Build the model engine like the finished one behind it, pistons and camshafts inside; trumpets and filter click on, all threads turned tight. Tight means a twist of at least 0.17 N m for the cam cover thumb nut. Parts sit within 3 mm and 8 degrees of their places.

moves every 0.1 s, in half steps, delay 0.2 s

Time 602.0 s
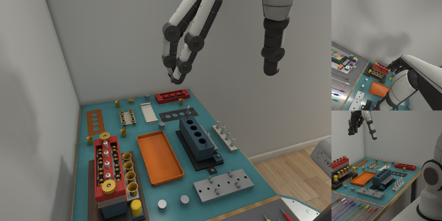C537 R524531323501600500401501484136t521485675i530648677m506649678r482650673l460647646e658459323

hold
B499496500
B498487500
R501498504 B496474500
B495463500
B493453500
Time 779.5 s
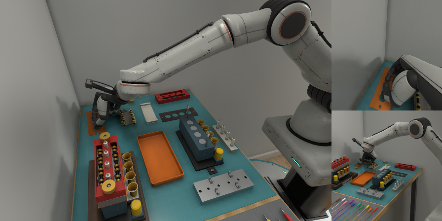C537 R432615390454587482463500593000t525554654i527576657m509562598r486557588l470557579e573522382

R503476500t501505497i501495497m500500496r500501496l500501497
R507470499t501507497i501493497m500500496r499501496l500501497
R517460496t502508496i502492496m500501497r499501497l500501497
R538452487t502509495i502491495m500502498r499502498
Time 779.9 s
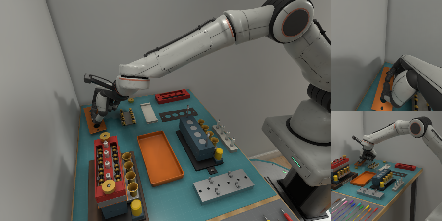C537 R432611389454587482463500593000t524554655i526576657m509562592r486558583l470558575e575520382

R563452479499502498500t502511494i502490494m500502498r500502498
R578458475499504498500t502512494i502489494l500500499
R584464473499504498500r500502499
R584468473497502497500
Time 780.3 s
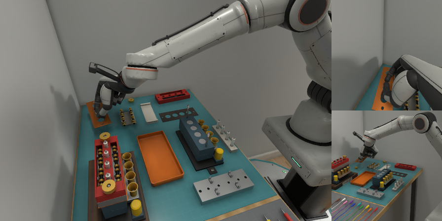C537 R440602387454587482464500593000t524554655i527576657m509564590r486560580l469559573e582512381

R587468473497504497500
R588470472497504497500
R588472472497504497500
R588472472496504495500
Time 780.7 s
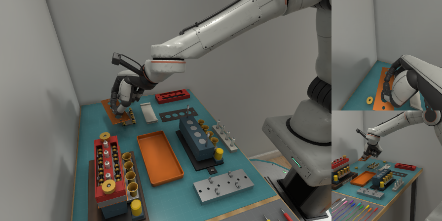C537 R460594380453587483467501594000t525554655i528576657m509564589r486561579l469559572e601499380

R590472471496504495500
R587476473497504497500
R588478472497504497500
R591478472497504497500
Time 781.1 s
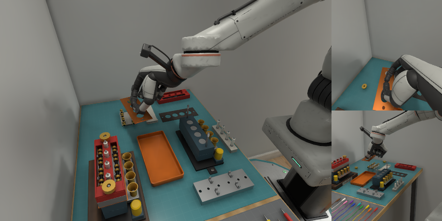C537 R479588373453587482470503595000t525554655i528576657m509564589r486561579l469559572e617492381

R591478472497504497500
R588480472496504495500
R590482471
R587486473497502497500
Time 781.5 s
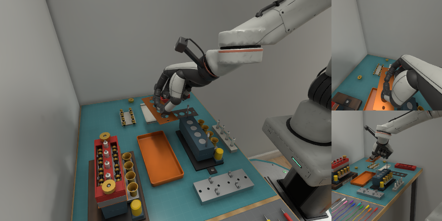C537 R499583367453587483474505596000t525554655i528576657m509564589r486561579l469559572e632489384

R582490474497502497500
R568498478
R551508484
R534512491
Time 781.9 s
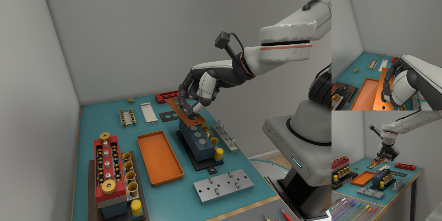C537 R517580361453586482476506597000t525554655i528576657m509564589r486561579l469559572e644488389

R515508496
hold
hold
hold
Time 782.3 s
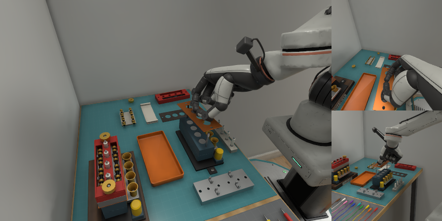C537 R523582359454587482475507597000t525554655i528576657m509564589r486561579l469559572e646488391

hold
hold
hold
R500498500
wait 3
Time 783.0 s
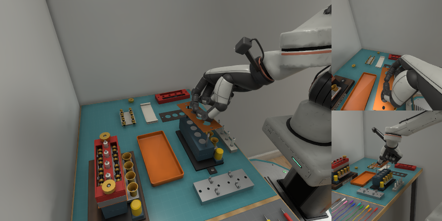C537 R523582359454587482475507597000t525554655i528576657m509564589r486561579l469559572e646488391

R501498502504500502500t503512493
R501498502514500504500
R503502500515502506500
R502508499
R500510500
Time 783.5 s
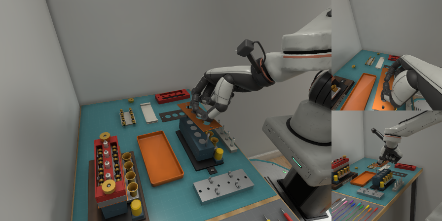C537 R523582359452587488475500597000t525554654i528576658m509564589r486561579l469559572e644488389

R500510503
R501510502
R501510502
R501498502
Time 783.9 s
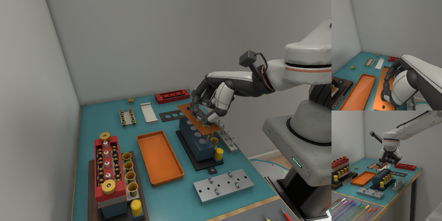C537 R523585359451587489476498597000t525554654i528576658m509564589r486561579l469559572e642488388

hold
hold
hold
hold
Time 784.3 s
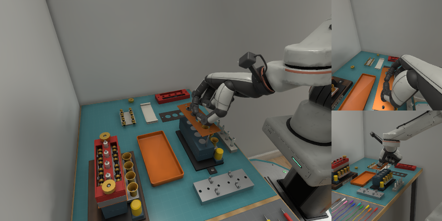C537 R523585359452587489476498597000t525554654i528576658m509564589r486561579l469559572e642488389

hold
hold
R503496503493504498500
R504496505486510496500
R505494506482512494500
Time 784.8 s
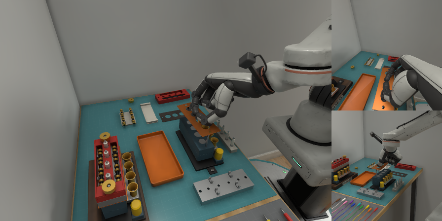C537 R523585359452587488477500597000t525554654i528576658m509564589r486561579l469559572e643488389

R504494505483510496500
R503494503490506498500
hold
hold
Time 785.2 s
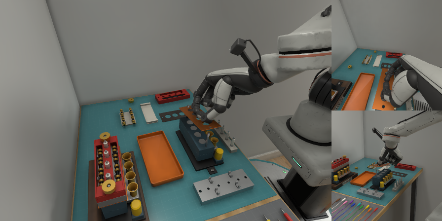C537 R523584359453587482485512598000t526554654i528576658m509564589r486561579l469559572e644488390

hold
R501500502500498500500
R498500501500494500500
R498500501500494500500
R500504500t503511495
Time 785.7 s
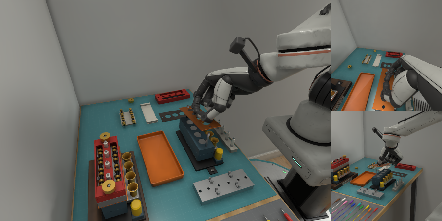C537 R523584359454587481483512598000t526554654i528576658m509564589r486561579l469559572e644488390

R501508502
R501510502
R501508502
hold
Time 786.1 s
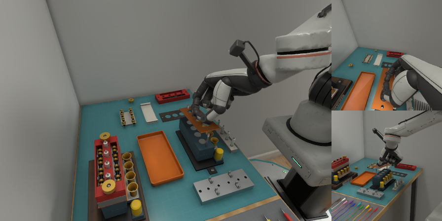C537 R523586359454587481482512598000t526554654i528576658m509564589r486561579l469559572e644488390

hold
hold
R502494499507498502500
R500488497517498504500
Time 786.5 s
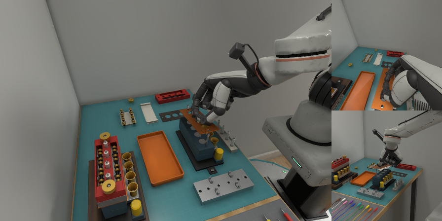C537 R523587359454587481482512598000t526554654i528576658m509564589r486561579l469559572e644488389

R502486496522498508500
R502488496519498508500
R502492499511500504500
R500496500504500502500
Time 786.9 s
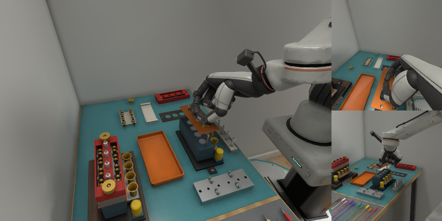C537 R523584359451587492479497598000t526555654i528577658m509564589r486561579l469559572e642488388

hold
hold
hold
hold
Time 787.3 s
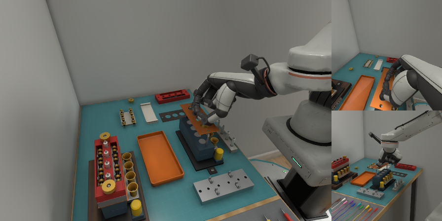C537 R523584359450586494479495598000t526555654i528577658m509564589r486561579l469559572e641488387

R501500504
hold
hold
hold
R503496500504498502500
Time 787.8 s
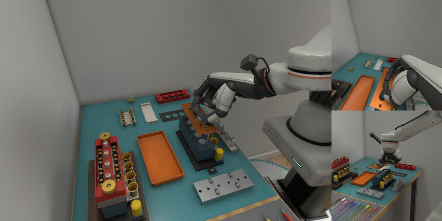C537 R523584359450586494479495598000t527554654i528576658m509564589r486561579l469559572e641488388

R502496499510494502500i501488492
R502498499513494503500
R501498502511494504500
R501498502507496505500
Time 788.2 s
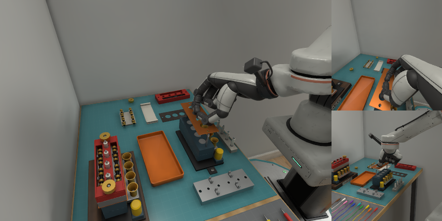C537 R523584359449586497476489597000t527554655i527576658m509564589r486561579l469559572e641488387

hold
hold
R500500500507498502500
R500500500514496504500
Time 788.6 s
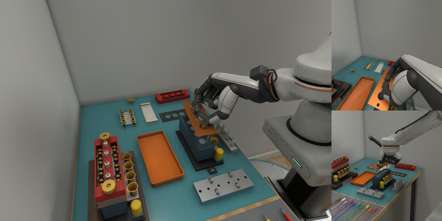C537 R523583359447585499475486596000t527554655i527576658m509564589r486561579l469559572e641488387

R500502500517496504500
R500502500515496506500
R500502500508496504500t499511495i502489494
hold
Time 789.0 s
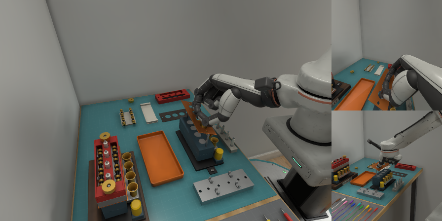C537 R523584359444583506472474593000t528557653i527573655m509564589r486561579l469559572e638488385

hold
hold
Rt499510495
hold
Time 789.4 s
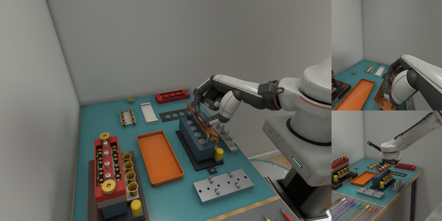C537 R523584359444583507472473592000t527558653i529573656m509564589r486561579l469559572e638488385

R498500501504496502500t499508496i499492495m500501498r499501498l500501499
R497500500508490504500t499503499i499497498m500501496r499501497l500501497
R496502498511486504500t498499500i499501500m500501498r500501498l500501499
R494502499512484505500t498498500m500499504r500499503l501499503
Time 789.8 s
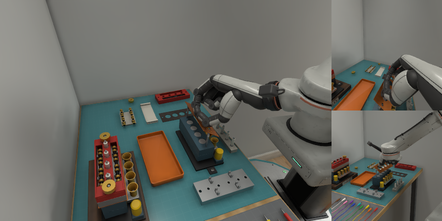C537 R523583359443582507470471591000t526558653i527573656m509565588r485562578l468560571e639488385

R496502498509488505500m500498507r500498505l502498505
R497502500505494503500t500502499i501495497m500498507r500497506l502497505
Rt500506497i502491495m500499503r500499502l501499502
R498504501t501508496i502490494m500500499r500500499l500500499
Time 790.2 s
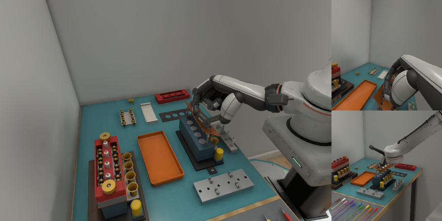C537 R522583358440580507462464585000t525557652i527575656m509563593r486560583l469558575e640488386

Rt500506498i501493496m500500496r500501496l500501497
Rt499500500i500499499l500501497
Rt499496502i499502501m500501496r500501497l500501497
R498504501503502500500m500501501r500500501l501500501
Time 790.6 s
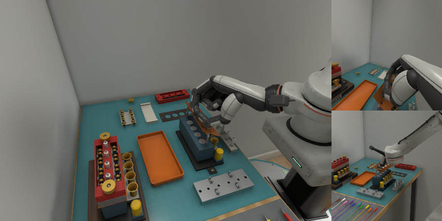C537 R522583358440580507462464585000t525558652i528574656m509563590r486560580l469559573e640488386

R496504498508504504500t499499500i500498499m500500504r500499504l501499504
R496506495511506504500t500504498i501494496
Rt501507497i502491494m500500501r500501500l501500501
R494506499504502502500t501505498m500500498r500501498l500501498
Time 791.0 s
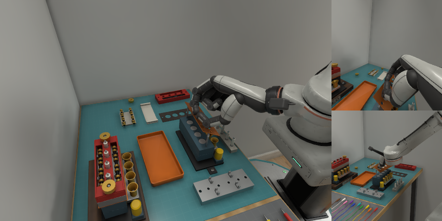C537 R522583358439578511464460584000t524558651i528575656m509563593r486559583l469558575e637488384

Rm500501497r500501497
Rt501504498i500493496l500501498
hold
R492508499501504502500t501503498i500494496m500500499r500501499
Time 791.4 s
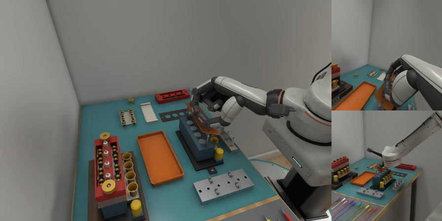C537 R522583358438578512464458584000t524559650i529574655m509564590r486561580l468559573e637488383

R489508496501506502500i501494496
R498500501500500500500
Rt501502499i500495497r499500499
Ri500495497
Rt500503498
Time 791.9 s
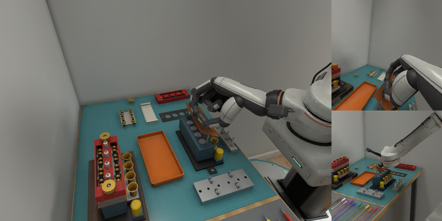C537 R521583358439578512465459584000t525558650i530574654m509564589r486561580l468559572e637489383

Ri500496497
Rt500502498
Rt500501499i500497498m500500499l500500499
R501496502t500499500i500500499r500501499
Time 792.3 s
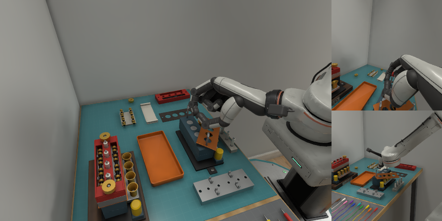C537 R521583358438578513465458584000t525558650i530574654m509564589r485561579l468559572e636489383

R501488502t498490504i498509505m500499504r501499502l500499502
R501478502t496474512i495527512m499500510r501497509l501497508
R500472503t495468513i494536513m499498514r501495511l502496509
R503470503499498498500t496477509i495526507m500500509r500498510l502498509
